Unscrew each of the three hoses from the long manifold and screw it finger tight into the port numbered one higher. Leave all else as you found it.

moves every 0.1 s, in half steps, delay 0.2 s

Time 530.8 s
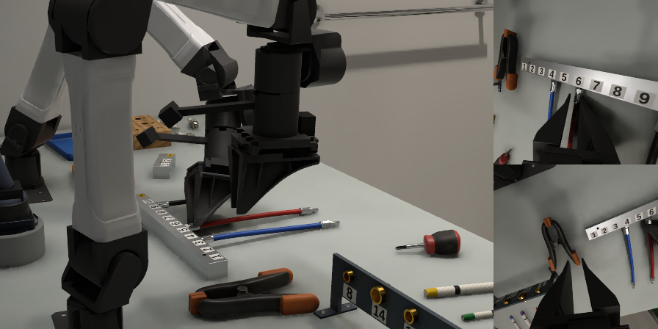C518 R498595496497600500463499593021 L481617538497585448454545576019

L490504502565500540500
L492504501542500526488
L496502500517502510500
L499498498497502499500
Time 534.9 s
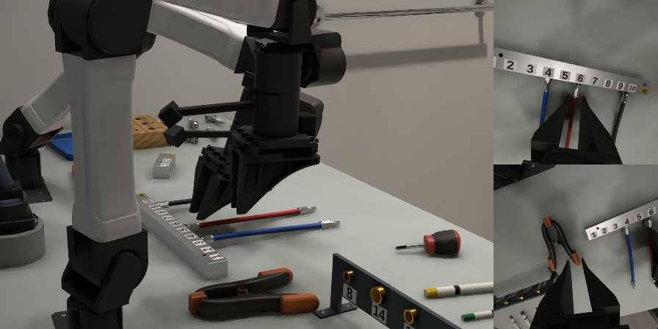C518 R498595496497600500463499593021 L481613539470595495449489585022

hold
L502486499
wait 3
L502492499499500498508
L500500500500500500500
L498512501503500501500
L494524501
L490532502502498504500
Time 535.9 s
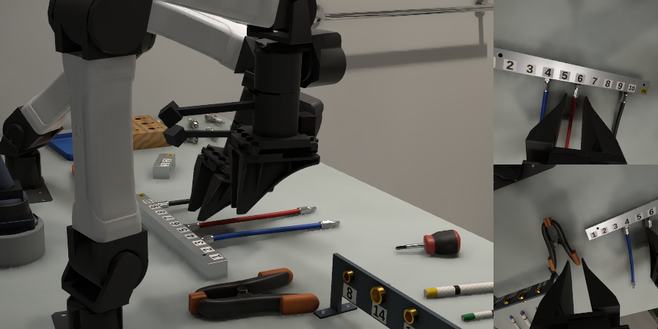C518 R498595496497600500463499593021 L481612539470595495449488585030

L487534501
L488524498
L494518496
L496512495500500500500
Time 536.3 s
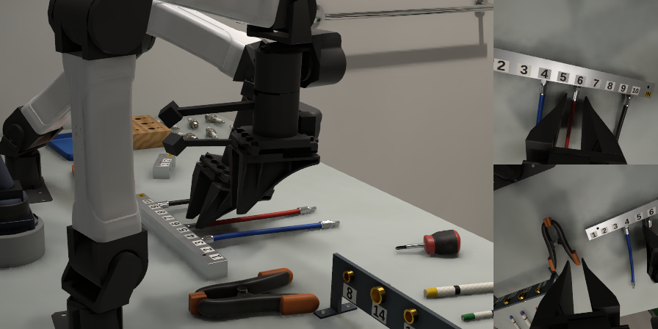C518 R498595496497600500463499593021 L480616539469595495448487585030

hold
hold
L497502497500500500489
hold
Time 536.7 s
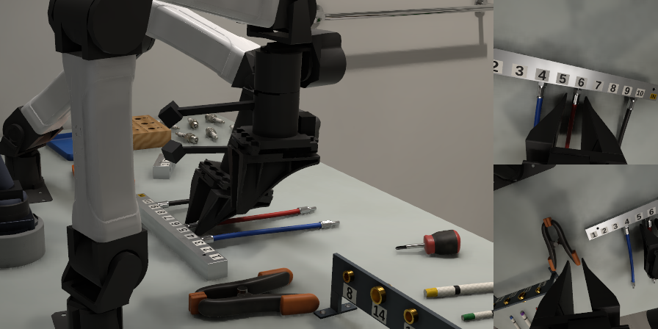C518 R498595496497600500463499593021 L480618539469595495448487585030

hold
hold
L497502497500500500488
hold
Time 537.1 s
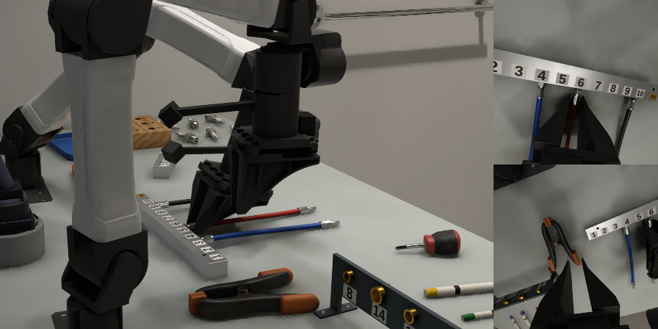C518 R498595496497600500463499593021 L480619539469595495448487585019

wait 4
L500494496495500498500
L503488497485500491500
L504488494462500477500
L504486494436502462500
L502484495419502452500
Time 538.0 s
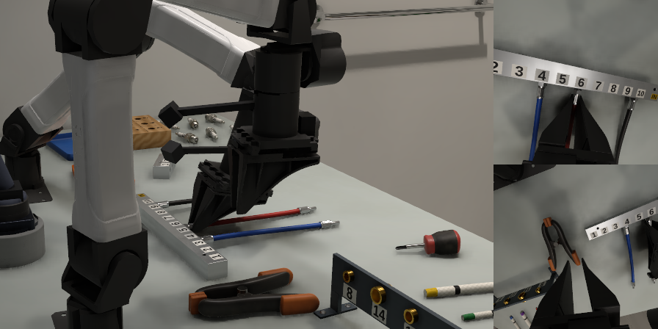C518 R498595496497600500463499593021 L480618540470595494448489585010

L502482495410502447500
L500480496409502446500
L497478499412502448500
L496478500432502459500
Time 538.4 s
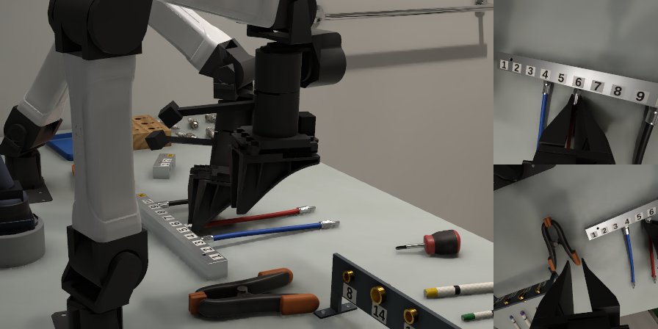C518 R498595496497600500463499593021 L481618539492589455451535580010

L496480500458502474510
L496486500483502490509
L497492497503500501500
L497500499531500517500
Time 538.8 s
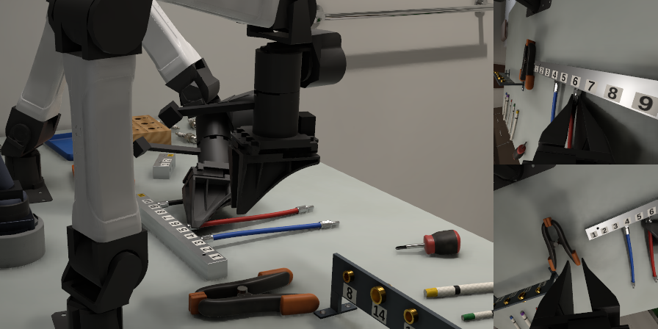C518 R498595496497600500463499593021 L481617539510564424465574558019

L500502500559498531500
L503500497577500543500
L499504498587500550500
L492508501591500554500
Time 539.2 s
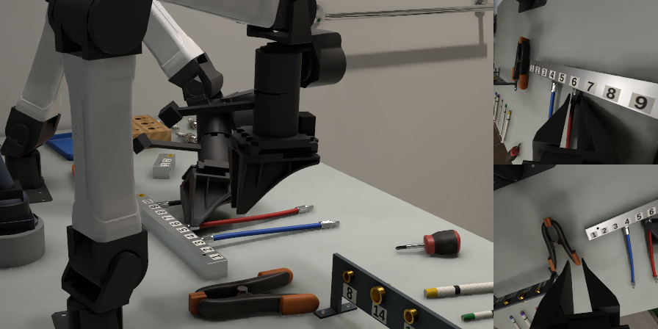C518 R498595496497600500463499593021 L480617539505575434459562567019

L490504502586500552500
L490504502565500540500
L492506501542500526487
L496504500517502510500
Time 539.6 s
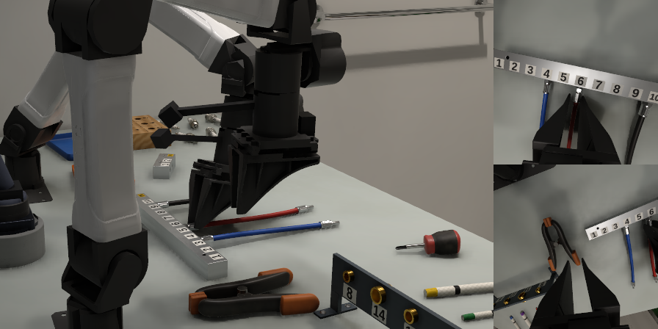C518 R498595496497600500463499593021 L481617539480595477448509585019

L501500497495502498500
L501500497468500481500
L499498494439502465496
L499498494419502454500
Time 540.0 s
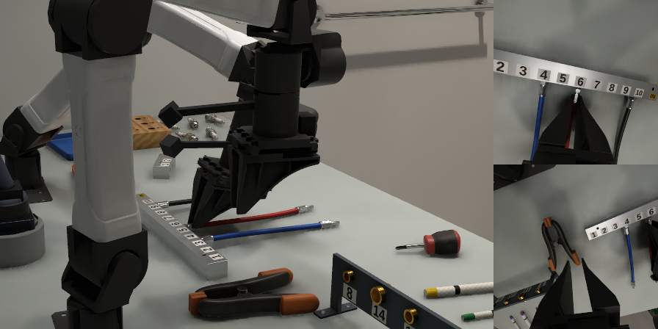C518 R498595496497600500463499593021 L480617539471595492448491585010

L498496494412502448500
L498492494410502447500
L496490495412502448500
L496488495432502459500
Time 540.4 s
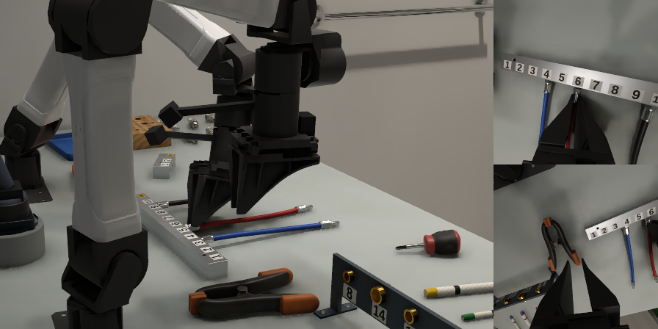C518 R498595496497600500463499593021 L481616539492589455451535580010

L496488495458502472510
L499492494484502487509
L501498493504502500500
L502504495532500519500
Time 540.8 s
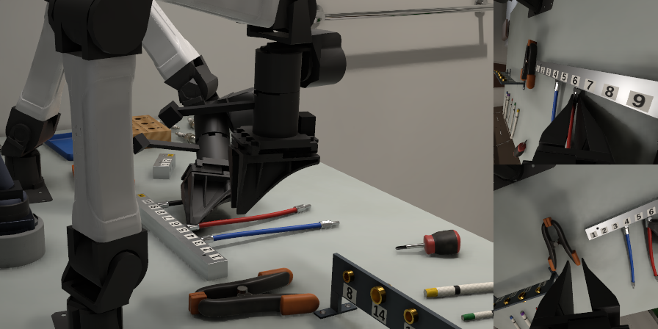C518 R498595496497600500463499593021 L480616539510564424464574557012

L503506497560500533500
L505508496577500543500
L497510499587500550500
L492508501590500553500
